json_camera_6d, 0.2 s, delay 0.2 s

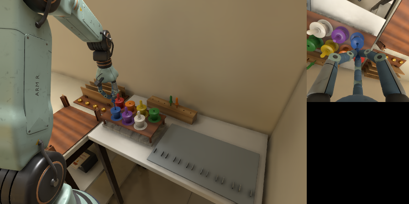R -192 -29 801, 4 80 59, -77 -35 53, 8, tips 0 -11 146, 9 5 146, -13 7 146. Base. Camera 644, -5 -80 -60
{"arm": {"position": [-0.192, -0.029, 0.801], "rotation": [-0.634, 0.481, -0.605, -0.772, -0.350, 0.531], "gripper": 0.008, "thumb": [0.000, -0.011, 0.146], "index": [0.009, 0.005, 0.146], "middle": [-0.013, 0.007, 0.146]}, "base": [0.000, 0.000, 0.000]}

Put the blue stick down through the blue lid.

{"arm": {"position": [-0.189, 0.010, 0.829], "rotation": [-0.635, 0.481, -0.605, -0.772, -0.350, 0.531], "gripper": 0.000, "thumb": [-0.001, -0.003, 0.142], "index": [0.001, 0.001, 0.142], "middle": [-0.002, -0.001, 0.140]}, "base": [0.000, 0.000, 0.000]}
